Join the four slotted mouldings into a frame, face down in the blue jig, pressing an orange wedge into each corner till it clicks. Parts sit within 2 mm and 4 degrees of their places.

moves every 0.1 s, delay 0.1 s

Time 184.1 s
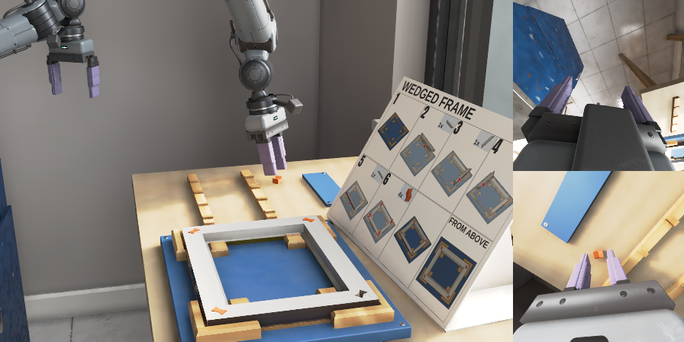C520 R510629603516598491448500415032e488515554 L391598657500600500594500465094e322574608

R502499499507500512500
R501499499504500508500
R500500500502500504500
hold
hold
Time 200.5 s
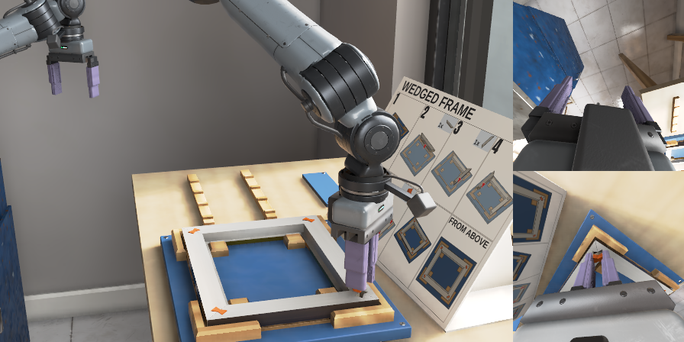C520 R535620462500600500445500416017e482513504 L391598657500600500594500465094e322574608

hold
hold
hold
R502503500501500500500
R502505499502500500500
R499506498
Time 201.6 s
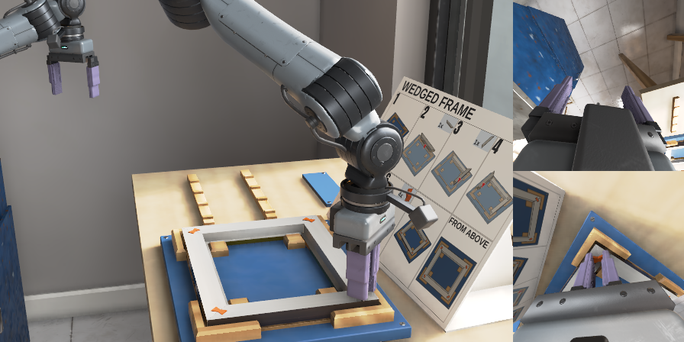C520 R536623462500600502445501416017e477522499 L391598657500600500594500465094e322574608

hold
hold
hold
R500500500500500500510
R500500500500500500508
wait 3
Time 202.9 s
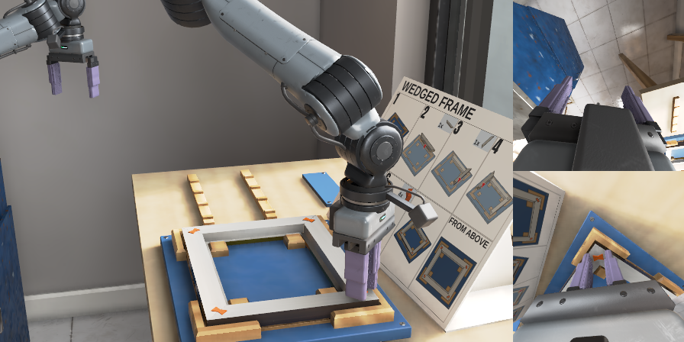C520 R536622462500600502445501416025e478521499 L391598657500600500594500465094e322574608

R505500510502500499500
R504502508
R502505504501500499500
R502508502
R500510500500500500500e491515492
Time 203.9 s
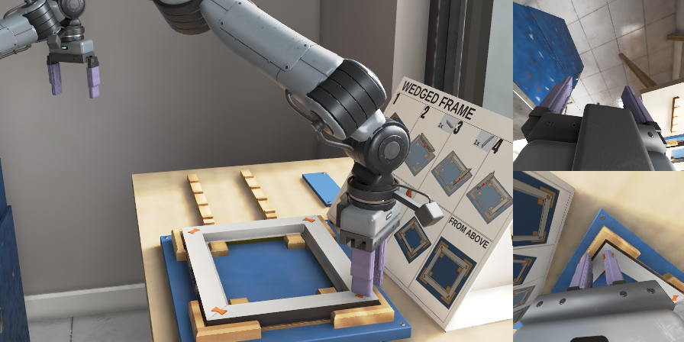C520 R539623465500600503445502416025e476523498 L391598657500600500594500465094e321574608

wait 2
R499507501501500497540
R499499501501500497540
R500484502501499498540e514475514
R501469501501499499540e518451517
R497468501500500499540e516436516
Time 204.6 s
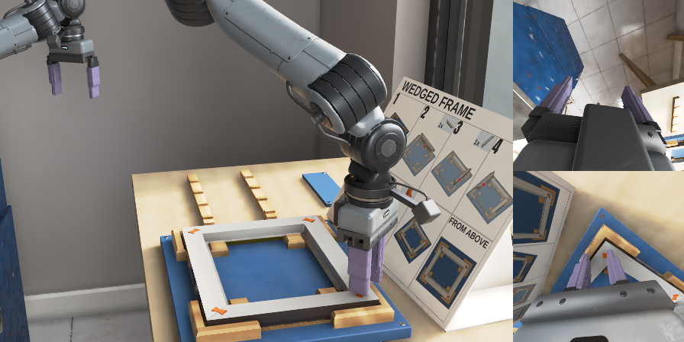C520 R538621466501600504445504416039e480519502 L391598657500600500594500465094e322574608

R486480507499500500540e509441513
R474485509499501501529e504443510
R469491514e500455507
R467498518499500501500e500467510
R465499520498500501500e499469511
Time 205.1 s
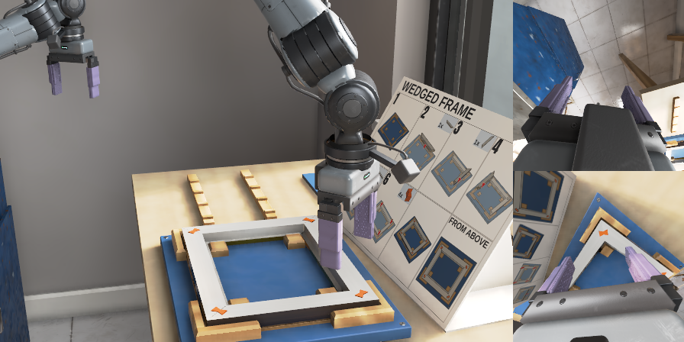C520 R530610470502600503445503416094e484490508 L391598657500600500594500465094e322574608

R465501519498500502500e499476511
R474500515
R484500508499500501500
R493500504
hold
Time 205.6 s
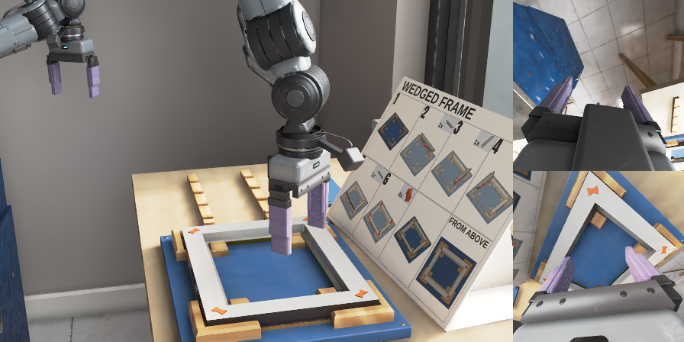C520 R515610478500600500445500416094e484478513 L391598657500600500594500465094e321574608

hold
hold
hold
hold
hold
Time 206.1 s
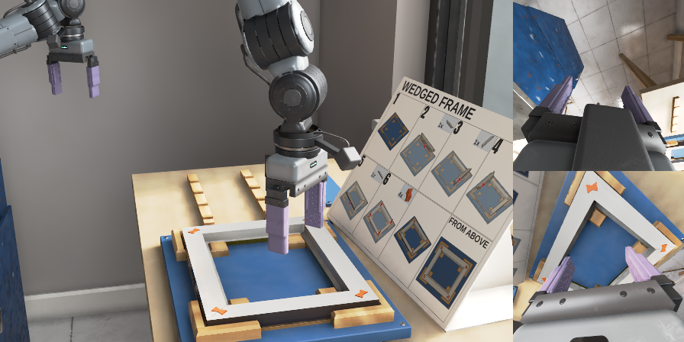C520 R514610479500600500445500416094e484478513 L391598657500600500594500465094e321574608

hold
hold
hold
hold
hold
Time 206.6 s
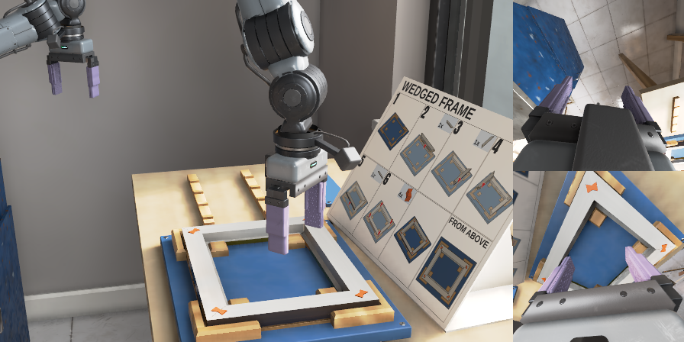C520 R514610479500600500445500416094e484478513 L391598657500600500594500465094e321574608

done
